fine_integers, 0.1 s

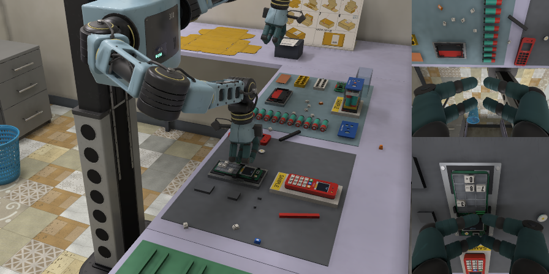R 408 -84 837, 12 0 -99, -1 100 0, 2, tips 19 -9 110, 19 10 110, -19 7 108, -19 -7 108. L 350 339 1049, -12 0 -99, 0 -100 0, 7, tips 19 12 109, 19 -12 109, -19 -12 109, -19 12 109. Base. Camera 713 -1099 1492, -34 81 -48, 92 39 0
40802,-8377,83677,-101,30256,-5,236,1858,-900,10976,1857,956,10993,-1857,697,10830,-1857,-665,10831,34993,33887,104907,31349,-10,-1856,735,1857,1191,10894,1857,-1164,10871,-1857,-1169,10872,-1857,1178,10896,0,0,0

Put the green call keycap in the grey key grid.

40778,-8401,83305,-53,30223,98,0,1859,-731,10796,1857,536,10743,-1857,597,10748,-1857,-565,10750,34969,33833,104950,31348,-8,-1856,729,1857,1239,10891,1857,-1169,10884,-1857,-1169,10885,-1857,1203,10913,1,-4,1
